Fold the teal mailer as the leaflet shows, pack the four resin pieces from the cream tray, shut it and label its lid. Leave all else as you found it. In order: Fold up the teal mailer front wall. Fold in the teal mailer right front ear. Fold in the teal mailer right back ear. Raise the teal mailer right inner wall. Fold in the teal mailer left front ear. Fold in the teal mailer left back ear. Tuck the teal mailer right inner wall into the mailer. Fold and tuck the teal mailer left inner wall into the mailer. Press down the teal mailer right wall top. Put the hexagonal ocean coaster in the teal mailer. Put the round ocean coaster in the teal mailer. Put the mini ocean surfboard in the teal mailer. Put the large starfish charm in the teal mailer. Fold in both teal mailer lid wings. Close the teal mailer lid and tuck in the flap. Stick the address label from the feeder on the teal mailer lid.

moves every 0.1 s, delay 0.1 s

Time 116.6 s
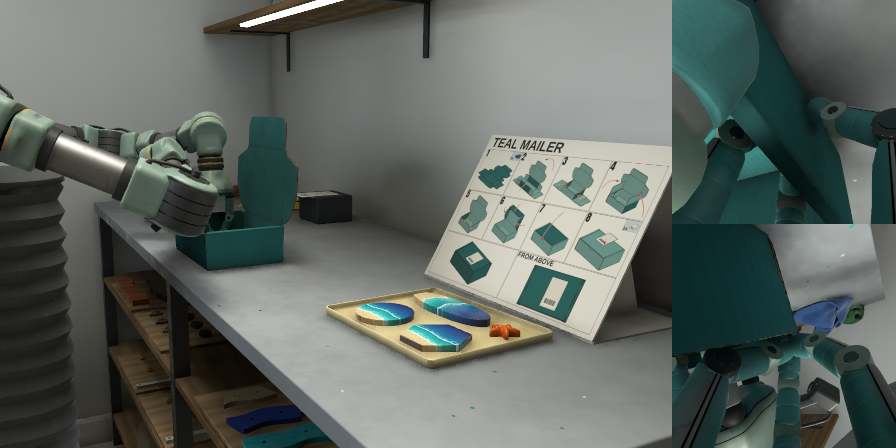C510 R412561636495555584431437536000t500502642i506508646m495509647e436540521 L430576639506599487456514589014t500527644i504508645m495507646e361529670

R496515498498500502500t500514487i472480473m529479471 L496499506t500491502i514488501m487488500
R495515498t500513488i472481473 Lt500492502i512489501m488489501
R495516498i473481474m528480472 Lt500494501i510490502m491490502
Rt500513489i473482475m528481473 Lt500495500i504493501m496492501
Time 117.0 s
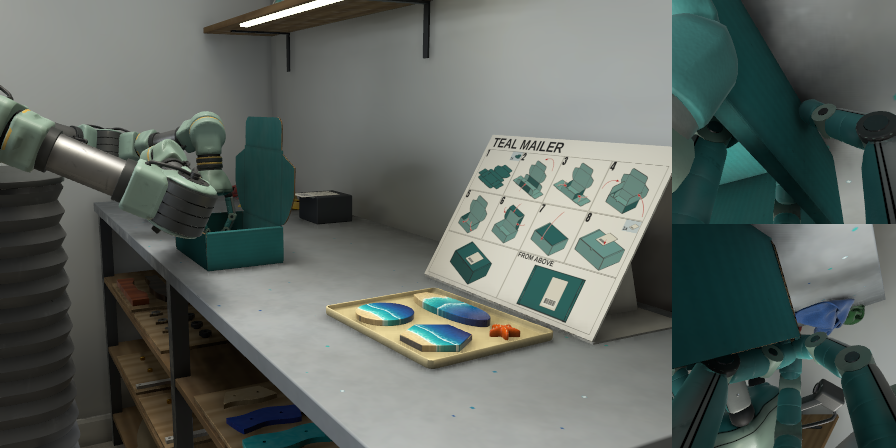C510 R412562636494555584431437536000t500502640i506508645m496509646e436540521 L429576641507599488456514589018t500520647i515496646m485495646e360529671

Rt500512489m527481473 Li501496500m500496500
Rt500511489i474483476m527482474 Lt500497499i500499500m500499500
R495515499m526482474
Rt500511490i475483477m526482475 Lt500498499
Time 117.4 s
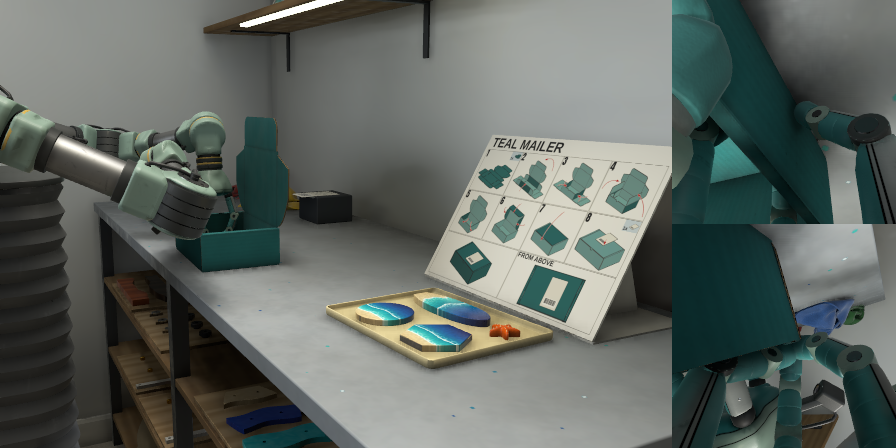C510 R412562636494554584431437536000t500502638i506508644m496509645e436540521 L429576641506599488456514589021t500518647i517490646m484490647e360529671

Ri476483478
Ri477483478m525481476 Lt500499499
hold
Ri478483478m524481476
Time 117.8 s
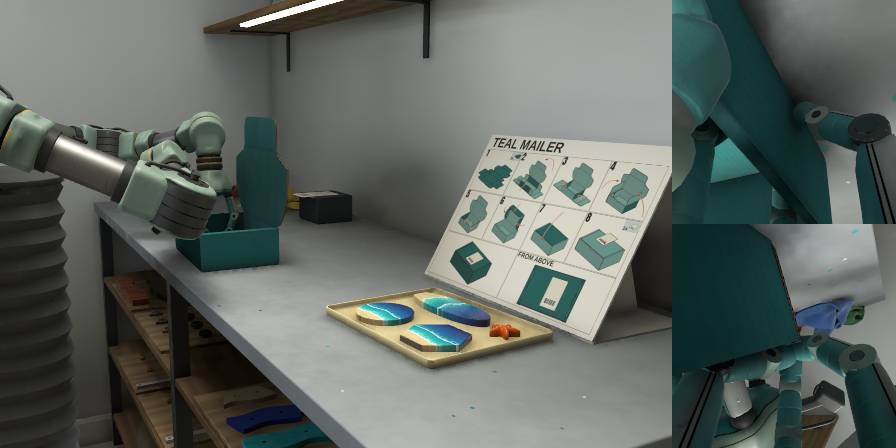C510 R412562636494554584431437536000t500502637i506508643m496509644e436540521 L429576641506599488456514589021t500517647i517490647m483490647e360529670

Ri478483479 Lt500499499
Lt500500499
Rt500510492m524481477
hold
Ri477483480
R496514498
hold
hold
Rm525481478
Ri477484480
Lt500500501
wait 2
Ri477483480
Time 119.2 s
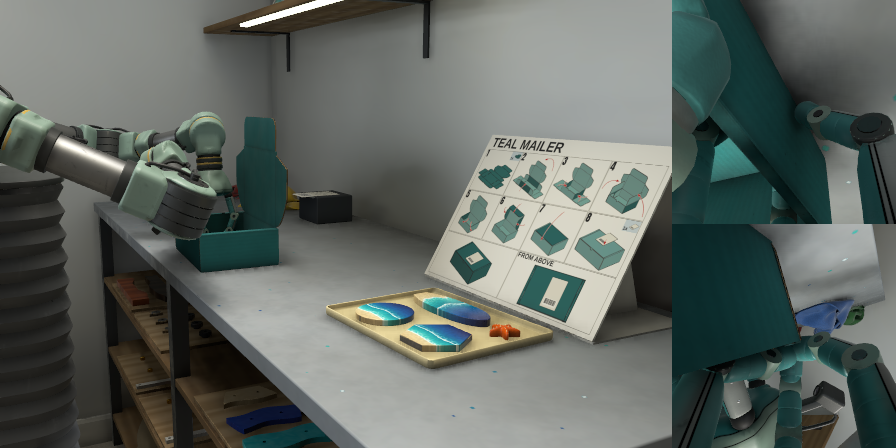C510 R412562636494555584431437536000t500502637i506508643m496509644e436540521 L429576641507599487456514589022t500518647i517490647m483490647e360529670

hold
Rm525482478
hold
hold
Rt500510492m525481478
Ri478483480
Ri478482480
hold
hold
hold
hold
Ri477483480
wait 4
Rt500509491
hold
hold
hold
Rt500510492
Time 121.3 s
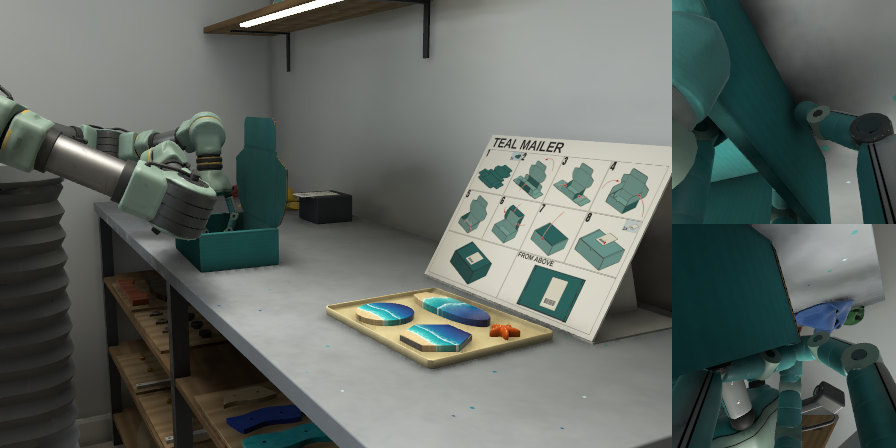C510 R412562636494555584431437536000t500501636i507507642m496508643e436540521 L429576641507599487456514589022t500518647i517490647m483490647e360529670

Ri478483480m524481478
hold
hold
Ri478482480m523480477
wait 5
Rm523480477
hold
R496513498i479482479 Lt500503500i502499500m498499500
R496507498m522479477 Lt500506500i505497500m495498500
R495500498e502496502
R496499499i478482480 L499499500i503498500
R496498498t500510493i480484483m521482480
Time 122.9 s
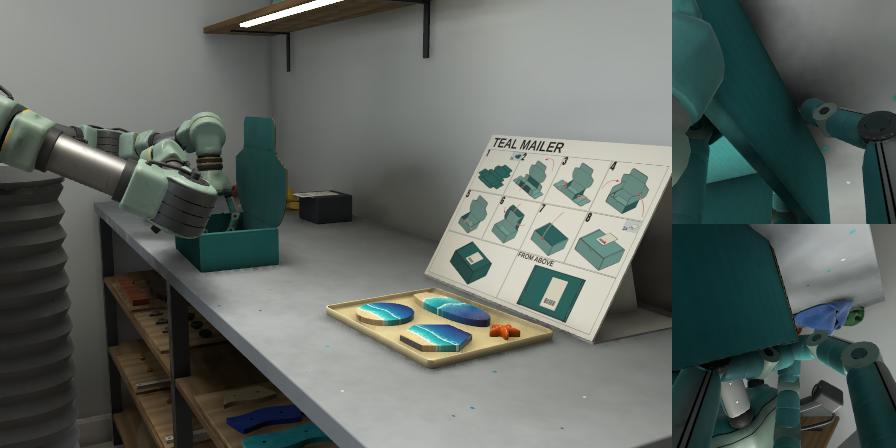C510 R411562636494556583432437537000t500500637i507506642m496507643e437539521 L429576641506599487456514589032t500524647i521488647m479488647e360529671

R496488497t500506497i486488490m515486488
R494477494t500481507i511503506m490501505
R486468481t500482506
R478467465t500478504i516508504m483508504e505493483 L499496499t500503500i502499500m498498500
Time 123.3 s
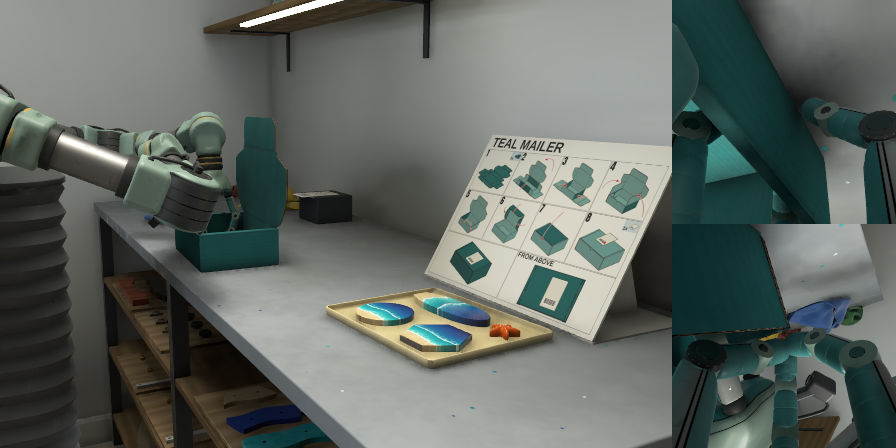C510 R410557635494556583432437538010t500487642i513506646m490505646e438536521 L429576641507599487456514589033t500524647i521488647m479488647e360529671

R481472449497501500500t500481502i517510502m480511502e508490471 L500481497502503501500t500506500i505497500m495497500
R491476440492503501500t500479501i519512500m478513500 L501461493504506501500t500502500i502499500m498499500
R503479437483506502500t500478502i520512500m478513500 L502442491504506501500t500506500i506497500m494497500
R509481436476508503500t500485501i514509499m486509499 L501433492t500502500i503499500m498499500
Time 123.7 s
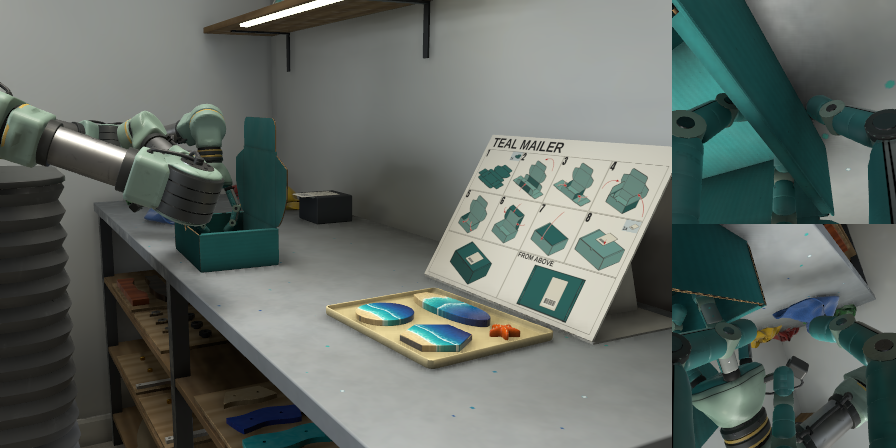C510 R406549620495560580433438542054t500465644i530516648m470517648e440534515 L429569640505599489459512590040t500528647i524486647m476486647e361526671

R513482437470510503500i507505499m493504499 L492436502502502501500t500511500i509495500m491494500
R515484438468511503500t500499500e513435486 L480444512502501502500t500513500i512493500m489493500
R517486439467512503500t500501501i499500500 L463459513503500502500i510494500m490494500
R519489439466512504500m501500500 L450473505504500502500
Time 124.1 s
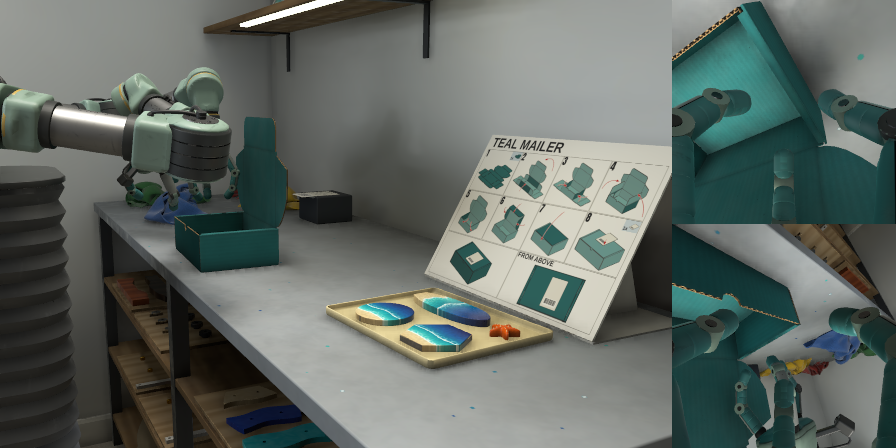C510 R411545597501583555442455568076t500454645i540523647m460523647e446511507 L425548642504600492461508592067t500542647i536480647m465479647e361509674

R523493440466512504500 L442485493504500502500
R526496441466511504500 L439493485504500502500e474493517
R530500442466511504500m501499499 L438497481504500503500e474495516
R530502445468511504500 L440500480504500503500
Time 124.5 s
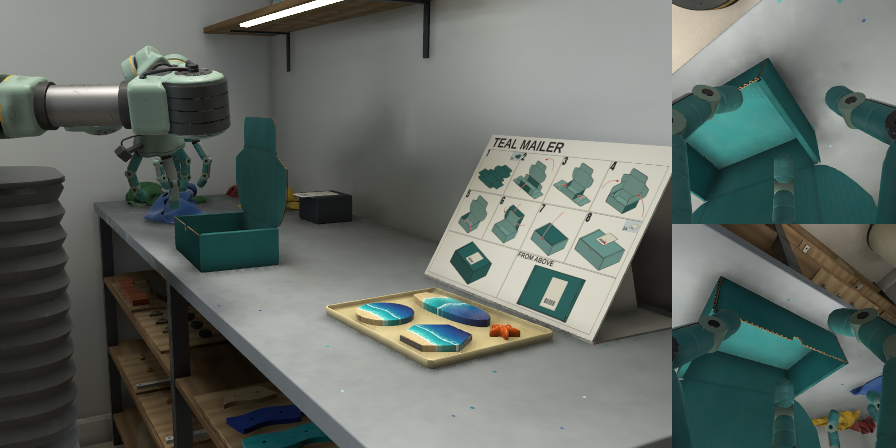C510 R418544580502597526452478585075t500455646i539523647m461523647e446500503 L409545640503600497461504592071t500544647i538478647m463478647e354507680

R523502459476509503500t500501500i499499499 L455500485503500502500
R513501476i499499500 L473500491
hold
hold
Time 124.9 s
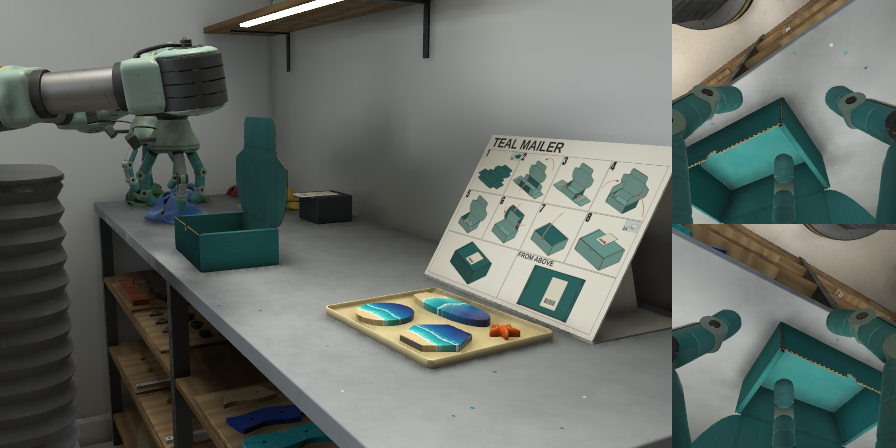C510 R425545566500600501461499592073t500456646i538522647m462522646e446492499 L395545635501600500461500592071t500544647i538478647m463478647e348506683

hold
R499499499499500500500
hold
hold
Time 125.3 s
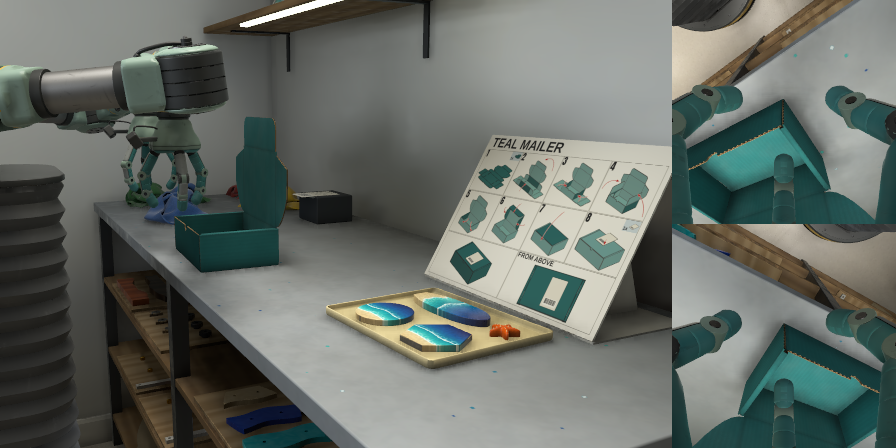C510 R425545566500600500461500592072t500456646i538522647m462522646e446491500 L395545635501600500461500592071t500544647i538478647m463478647e348506683

R515501508
R531502517
R544503525
R548504527
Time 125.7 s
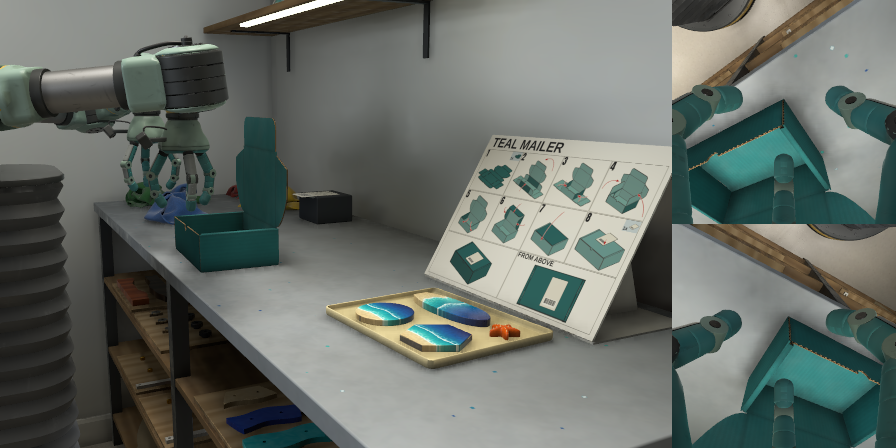C510 R432545570499600500461500592072t500456646i538522647m462522646e446491502 L395545635501600500461500592071t500544647i538478647m463478647e348506683

R549506527
R547510525 L499499499
R540521521
R531532515
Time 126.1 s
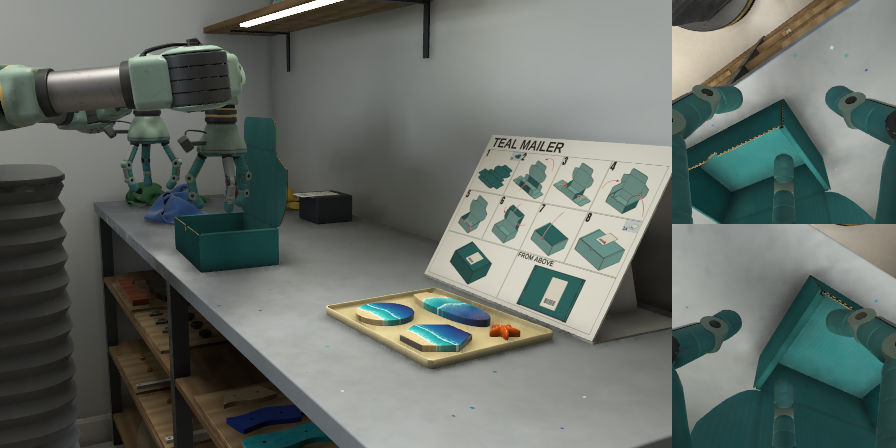C510 R448549579499600500461500592072t500456646i538522647m462522646e446492509 L395545635500600500461500592071t500544647i538478647m463478647e348506683

R519535508
R509530504
R502523500
R500518499
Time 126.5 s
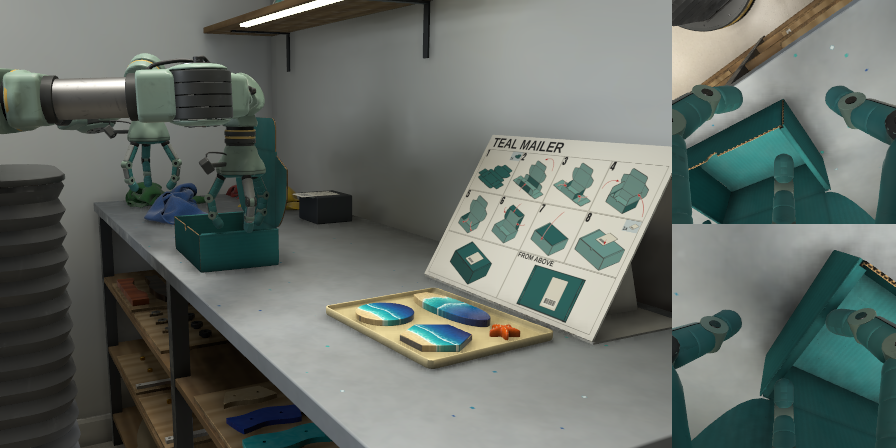C510 R453559581499600500461500592072t500456646i538522647m462522646e446498511 L395545635500600500461500592071t500544647i538478647m463478647e348506683

R499512499
hold
R500511498499500499500i500501501m501501501
hold
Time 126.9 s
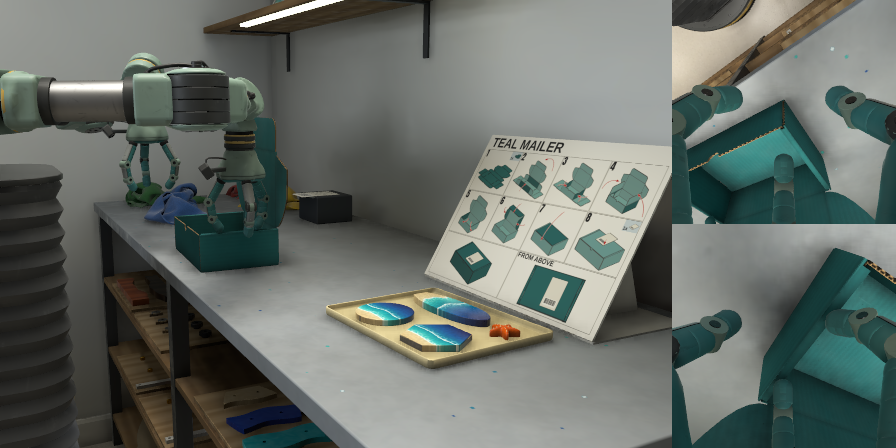C510 R452560582499600501461499592072t500456646i538521646m461521646e446499511 L395545635501600500461500592071t500544647i538478647m463478647e348506683

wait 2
Ri498501502m500501502
hold
R499503497i498502502
R499490497i498502502
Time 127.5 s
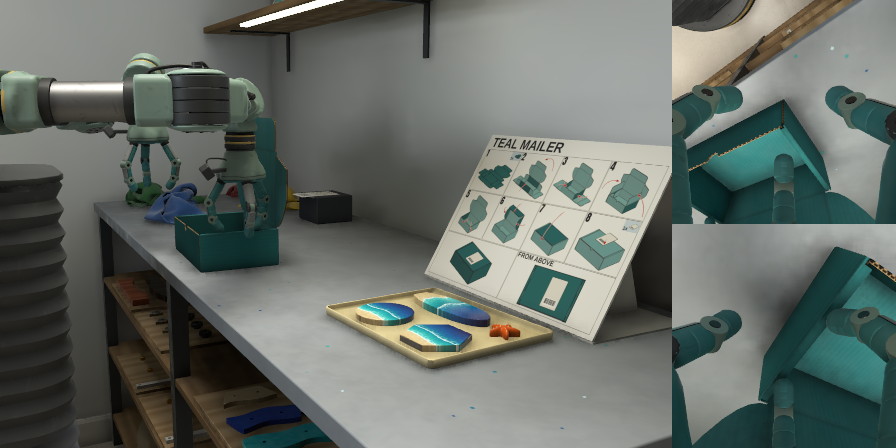C510 R453560582500600502461498592072t500456646i539521646m462521646e446499511 L395545635501600500461500592071t500544647i538478647m463478647e348506683

R499484498i498502502
R499484499m500501501
Ri500499500m500500499
Ri501499499
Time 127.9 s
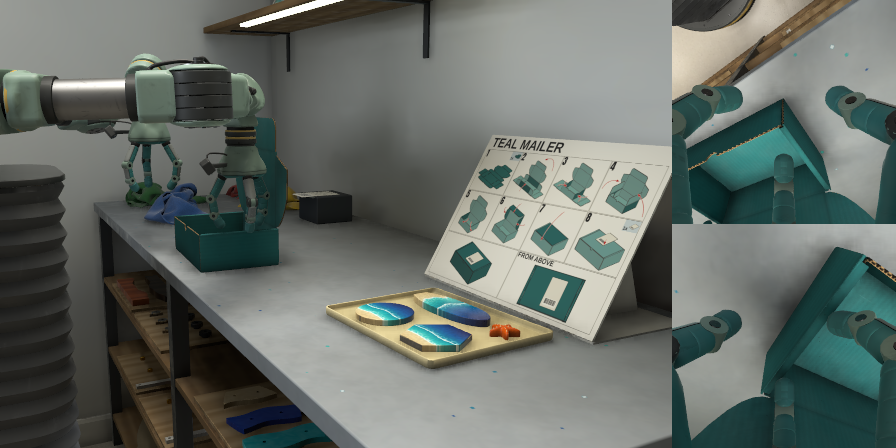C510 R453557582500600500461500592073t500456646i537524648m462523648e446497511 L396545635500600500461500592071t500544647i538478647m463478647e348506683

Ri501499499m500499499
hold
R500497496t500496500i504502499m496502500
R499484480500499500500t500488500i511506500m489506500
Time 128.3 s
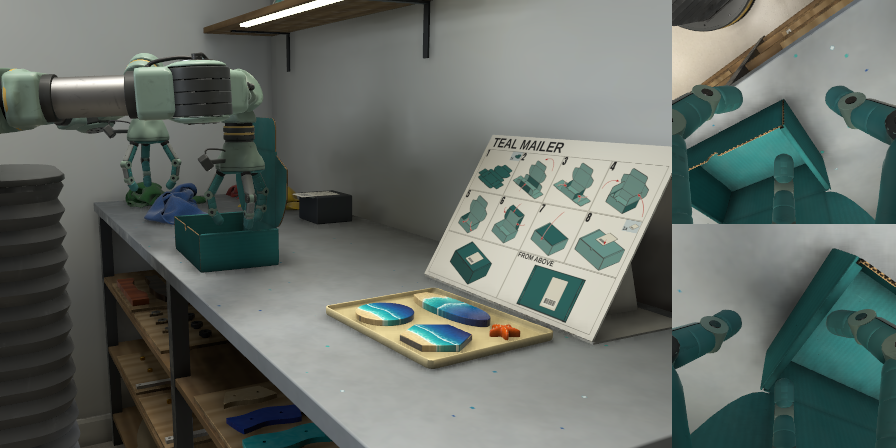C510 R453556581500600500461500592072t500456646i538522647m462522647e446496511 L395545635501600500461500592071t500544647i538478647m463478647e348506683

R496472459500498500500t500485500i513507500m487508500
R493469439500497500500
R490476427500497500500
R489486422500497500500
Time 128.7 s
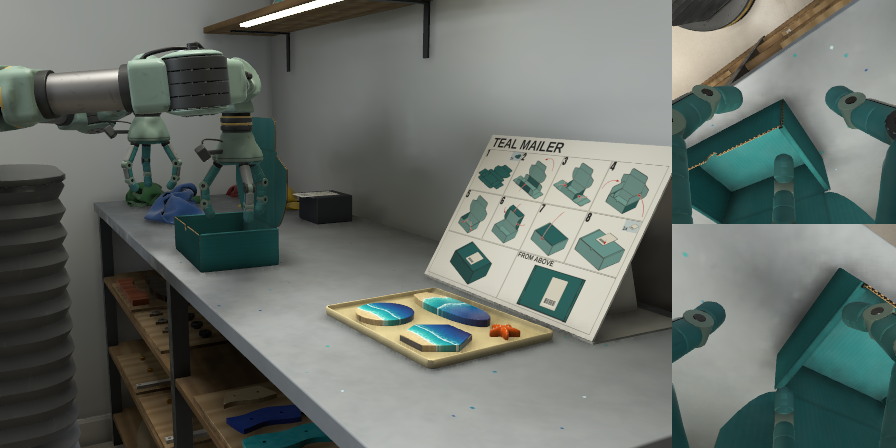C510 R452549569501600500459500591101t500441646i550529647m450529647e445491495 L395545636501600500461500592071t500544647i538478647m463478647e348506683

R488492421500497501500
R488495421500497501500m499500500
R488495421499497501500
R488495420499497500500
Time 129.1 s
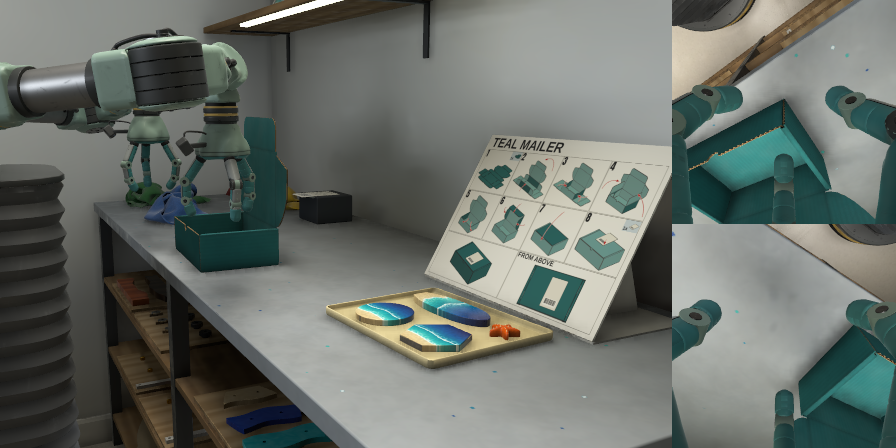C510 R448546544500600501456499590103t500440646i551530647m449530647e439491470 L395545635500600500461500592071t500544647i538478647m463478647e348506683

R487495424499497500500
R490496445
hold
hold
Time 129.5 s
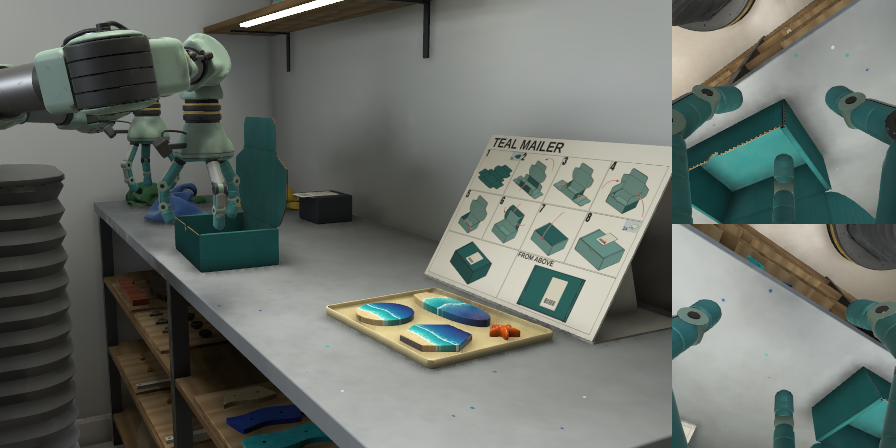C510 R445545521501600501453500588103t500440646i551530647m448530647e429492452 L395545635501600500461500592071t500544647i538478647m463478647e348506683

R499499499
hold
hold
B501497503
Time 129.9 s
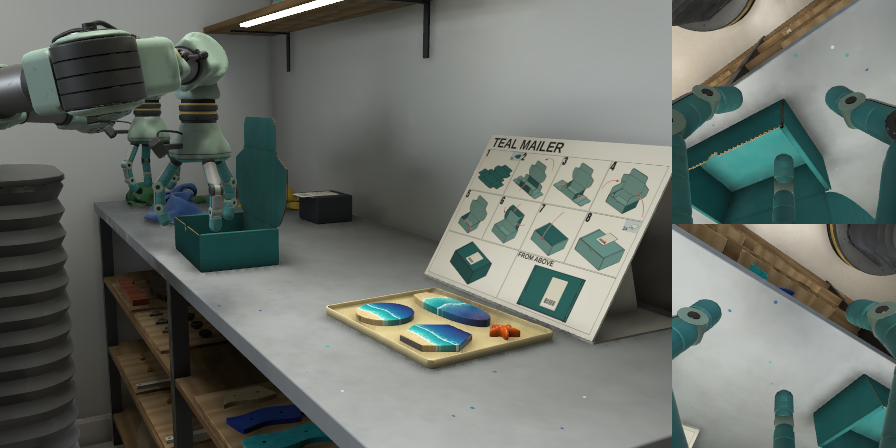C510 R445545520500600500453500588103t500440646i551530647m448530647e429492452 L395545635500600500461500592071t500544647i538478647m463478647e348506683

B505487510
B511474521
B517461531
B522450540
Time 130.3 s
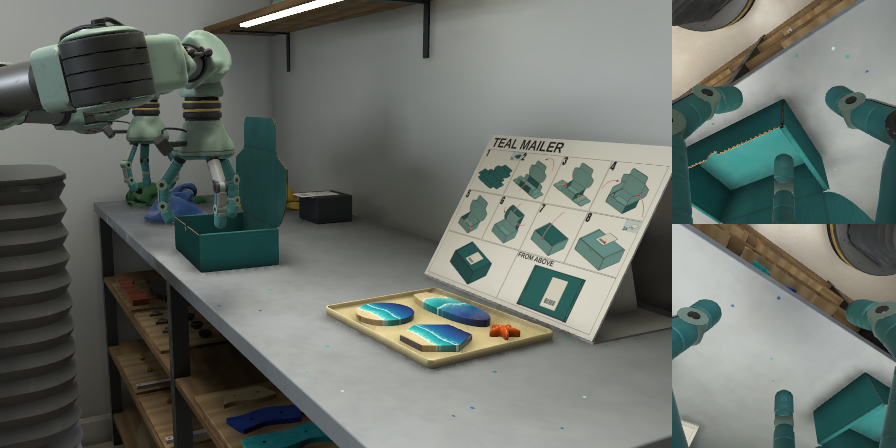C510 R450544521501600500449501586103t500440646i551530647m448530647e441492451 L396545634501600500457501590071t500544647i538478647m463478647e349506678

B525443545
B526441547
B525443546
B522449542
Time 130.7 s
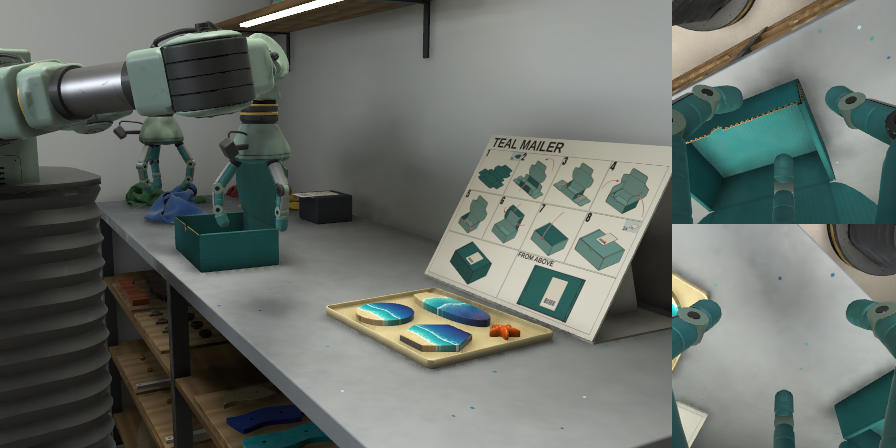C510 R471545521500600500441500580103t500440646i551530647m448530647e465492451 L405545627500600500448500585071t500544647i538478647m463478647e351506668

B518458535
B513470525
B507483514
hold
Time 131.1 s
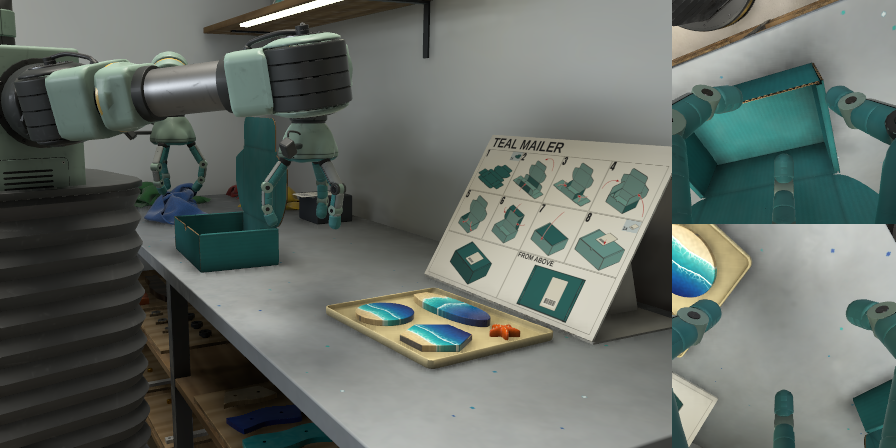C510 R488545524500600500433500574103t500440646i551530647m448530647e489491454 L412545623500600500439500579071t500544647i538478647m463478647e353506658

hold
hold
hold
hold
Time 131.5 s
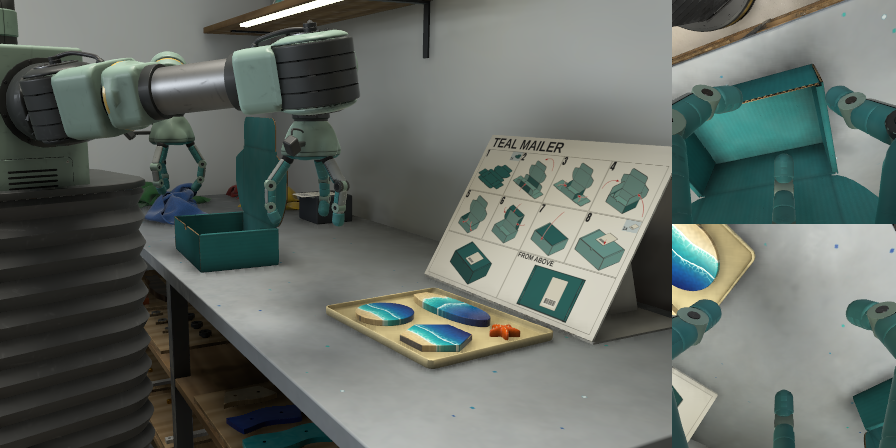C510 R488544525501600500432501573103t500440646i551530647m448530647e491491455 L411545623501600500439501579071t500544647i538478647m463478647e353506657

hold
hold
hold
hold
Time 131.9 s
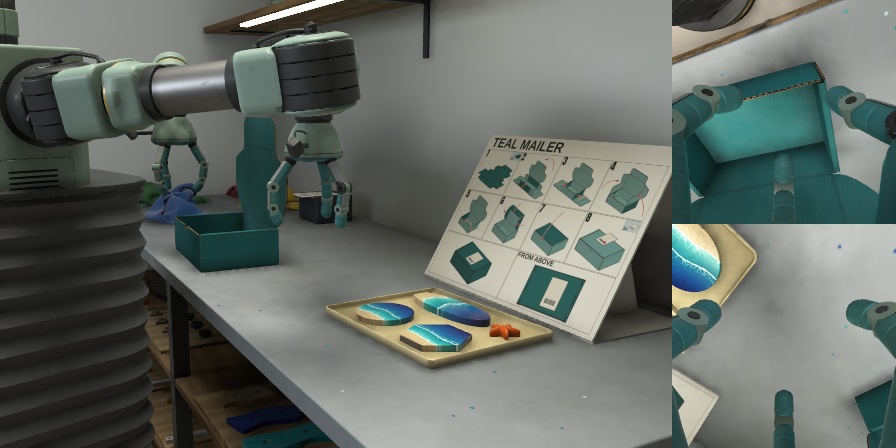C510 R489545524500600500432500573103t500440646i551530647m448530647e491492454 L412545623500600500439500579071t500544647i538478647m463478647e354506657

hold
hold
hold
R514501483t500506500i496498500m504498500 L494499521
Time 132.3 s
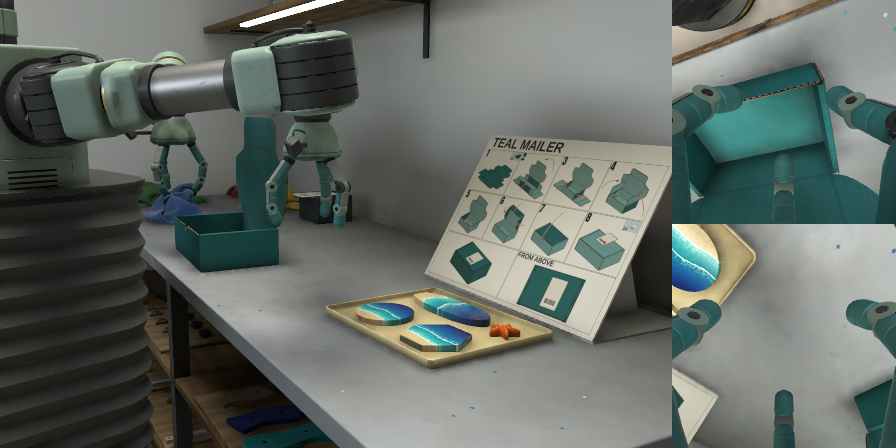C510 R489545524500600500432500573103t500440646i551530647m448530647e491491454 L412545623500600500439500579071t500544647i538478647m463478647e354506657

R528504466500499500500 L488499543
R541506451500496500500i496498500m504498500 L483499562
R544506446500493500500i496498500m504498500 L481499567
R546506445500491500500m503498500 L482499569
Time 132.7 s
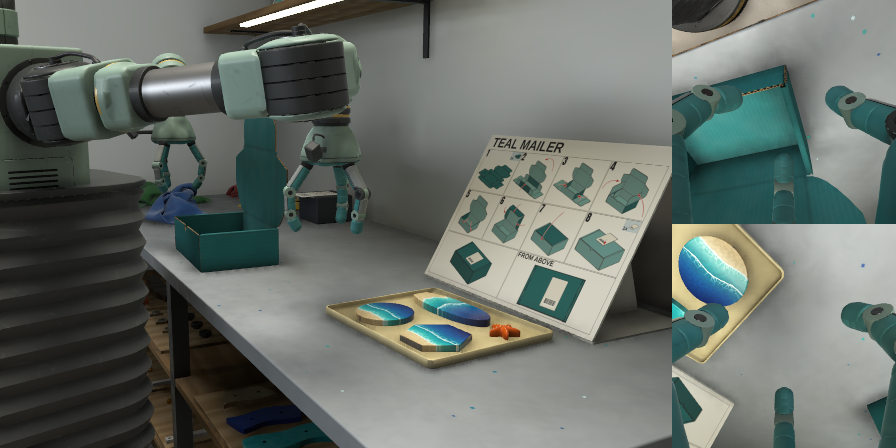C510 R500547512500600500430500571093t500446646i547527647m452528647e486494443 L408545639500600500439500579071t500544647i538478647m463478647e343504659

R547507445500490500500t500501500i498499500 L483499566
R547508445499490499500i496497500m505497500 L487499548
R547509445499490499500t500511500i484491498m516491498 L492499527
R545513446499490499500t500501500i501500500m499500500
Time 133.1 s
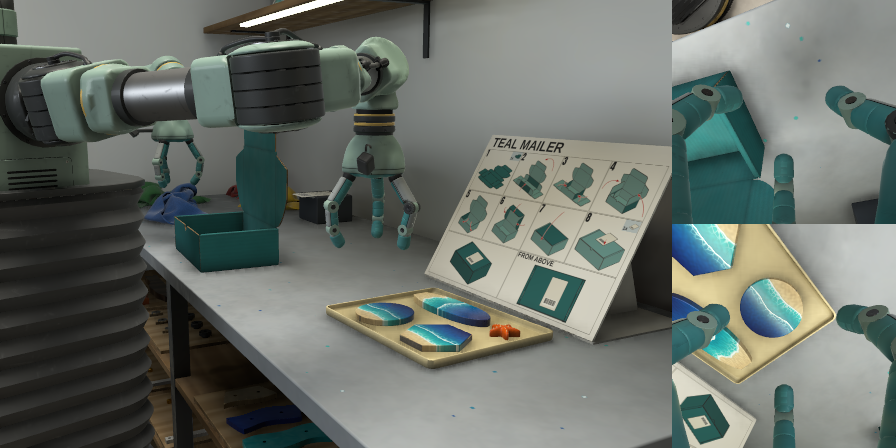C510 R513549497500600500423499564087t500447646i544525647m456525647e481496436 L404545655501600499439501579071t500544647i538478647m462478647e336502660

R543519448500490499500i504502500m496502500
R538531453500491499500
R532540461500492500500i504502500
R520533475
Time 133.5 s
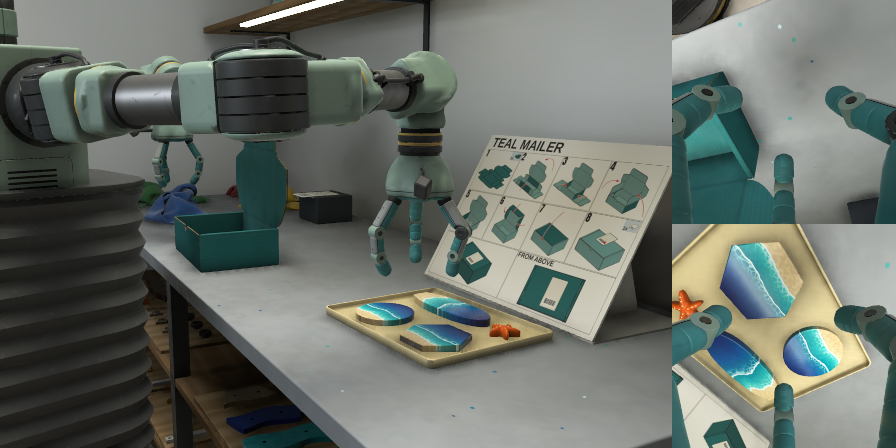C510 R527556481500600501417499555086t500448646i544525647m456525646e478498431 L404545656501600500439500579071t500544647i538478647m463478647e334502660

R510519487499497499500m499501500
hold
hold
hold
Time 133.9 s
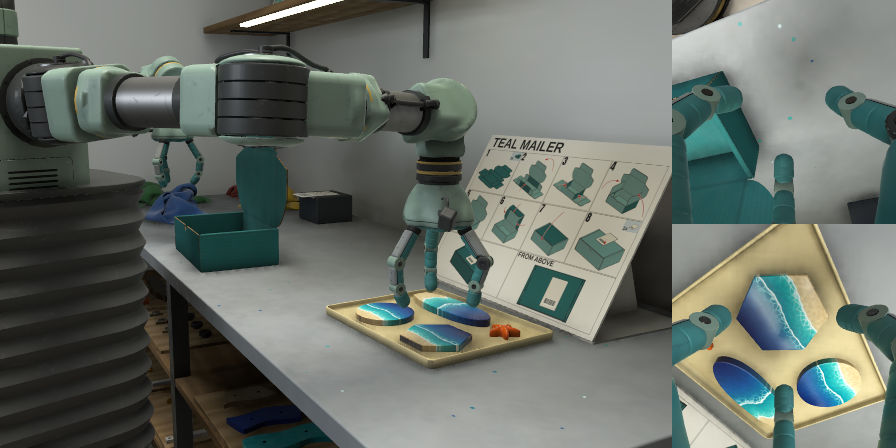C510 R532564476500600500415500552088t500448646i545526647m455526646e478500430 L404545656500600500439500579071t500544647i538478647m463478647e335502660

hold
hold
R498499501
R498498502 L499499501
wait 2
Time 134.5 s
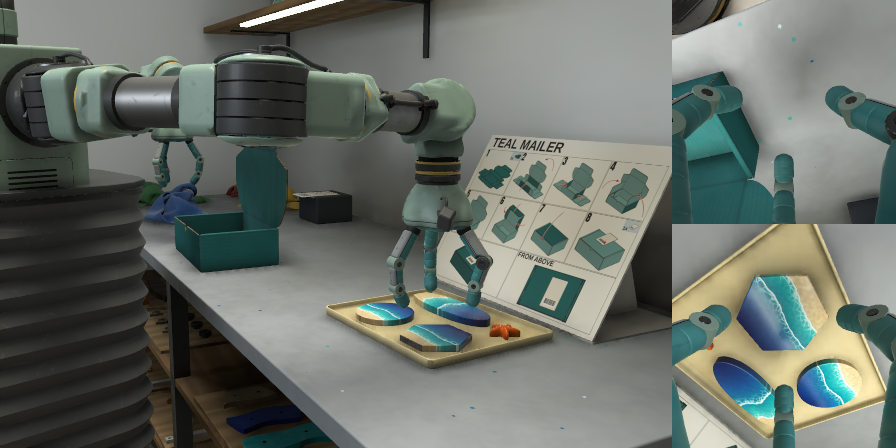C510 R531564476500600500415500552088t500448646i545526647m455526646e478500430 L404545657500600500439500579071t500544647i538478647m463478647e335502660

L498499500
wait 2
R498500500500490500500t500497500i503502500m497501500
R499501500500480500500
R499502500500472500500m498501500
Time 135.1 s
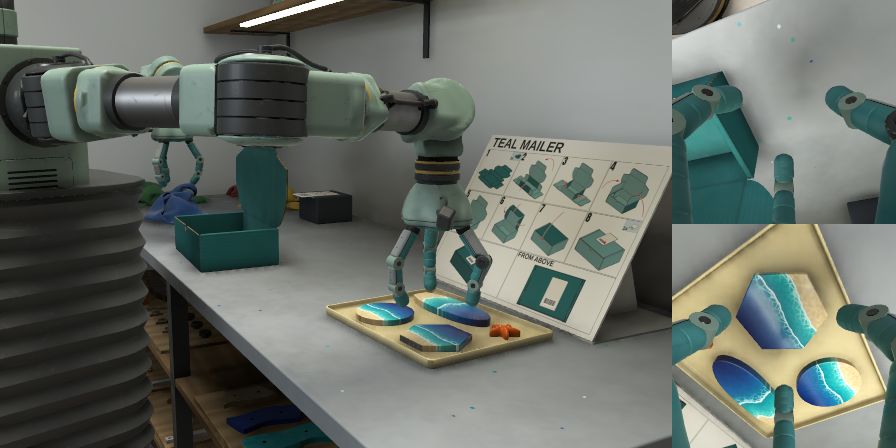C510 R531563477500600500414500551089t500447646i546526647m455526646e478500430 L404545657500600500439500579071t500544647i538478647m463478647e334502660

R499502500500470500500
R499502500500469500500
R499502500500469500500
R499502500500469500500
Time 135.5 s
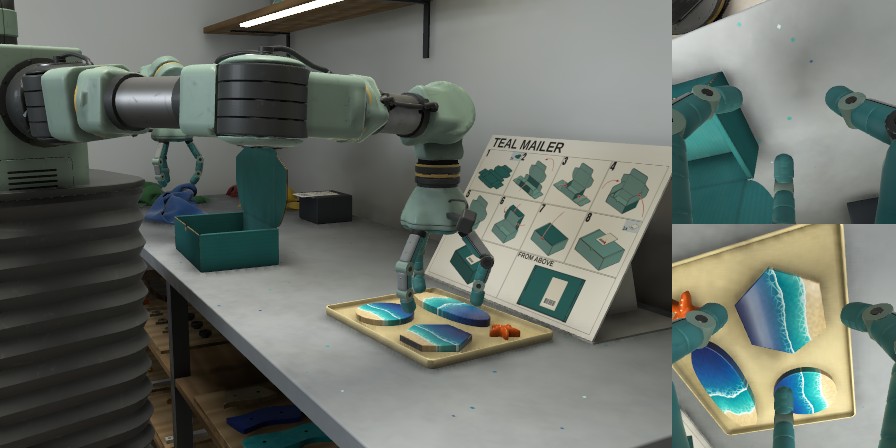C510 R531565477500600500402500517094t500445646i548528647m453527646e478500431 L404545657500600500439500579071t500544647i538478647m463478647e334502660

R499502500500469500500
R499502500500469500500
R499501499500468500500
R499501499500468500500e502496503 Le502500501
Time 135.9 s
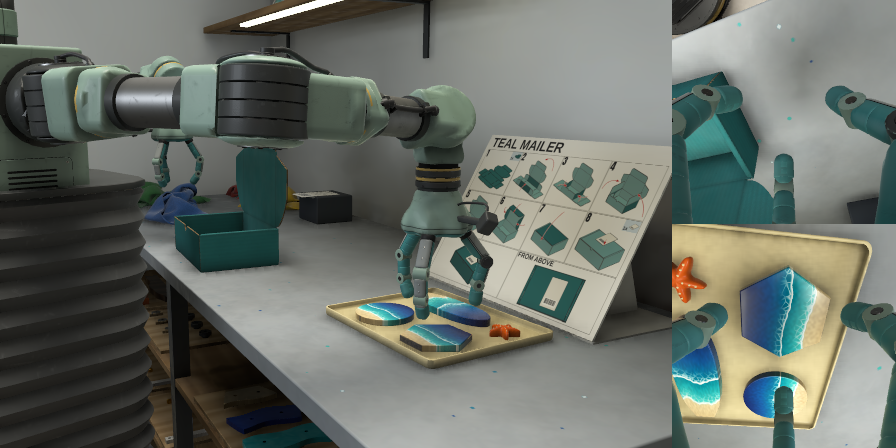C510 R531566477500600500402500483094t500445646i548528647m453527646e478500431 L404545657500600500439500579071t500544647i538478647m463478647e334502660

R499504499500470500500
R499515500500479500500
R499528500
R499532500500496500500
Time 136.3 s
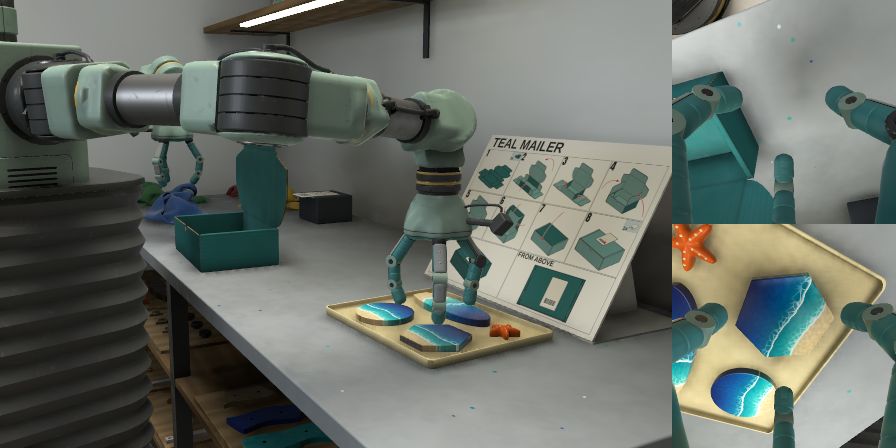C510 R532568476500600500410500455094t500445646i548528647m453527646e478499431 L404545657500600500439500579071t500544647i538478647m463478647e334501660

R499527500t500505500i496498500m504498500
R499516500t500506500m505497500
Ri496498500
Rt500505500i496497500m505498500
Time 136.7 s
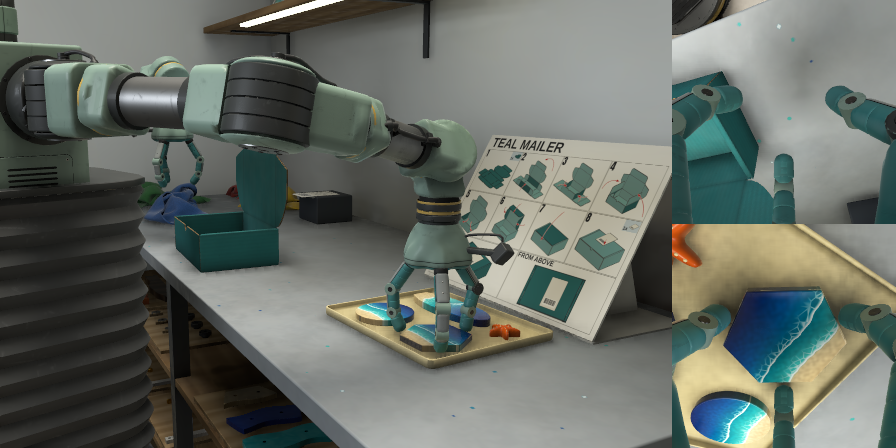C510 R532577476499600500412499452088t500449646i545526647m455526646e479501432 L404545657500600500439500579071t500544647i538478647m463478647e334501660

Rt500499500i496497500m505498500
Rt500499500i499500500
R499500500t500504500i495498500m504497500
Rt500509499i490495499m509495499
R499499500t500512499i485492498m514492498
R499493500
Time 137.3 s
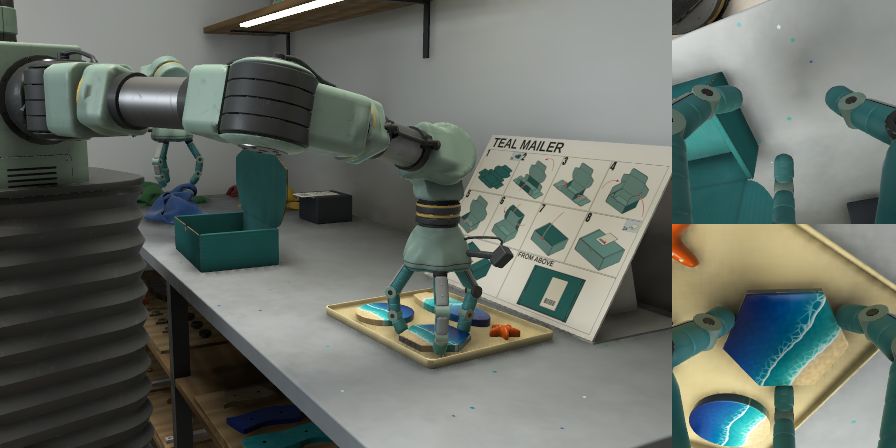C510 R532578477500600500412500452083t500452646i544526646m458524646e479501433 L403545657500600500439500579071t500544647i538478647m463478647e334501660

R499484499m514492498
R499467499
R499455500
R498460500
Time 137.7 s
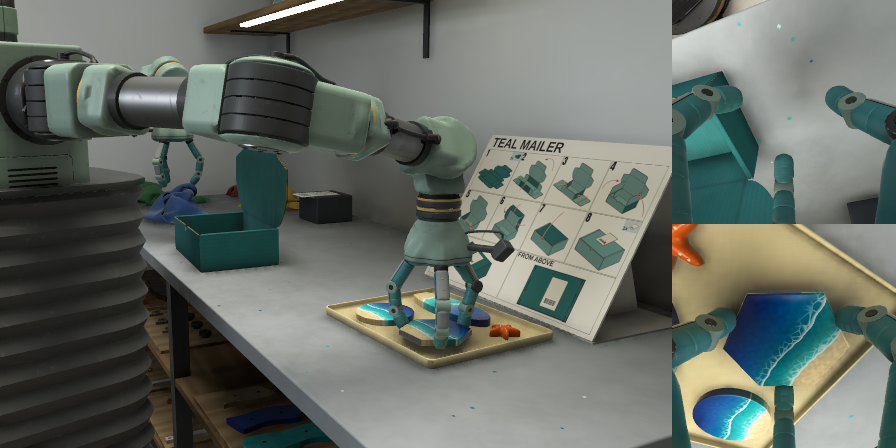C510 R532572476500600500412500452082t500452646i544525646m459524646e478500431 L404545657500600500439500579071t500544647i538478647m463478647e334501660

R498475500
R498489500
hold
hold
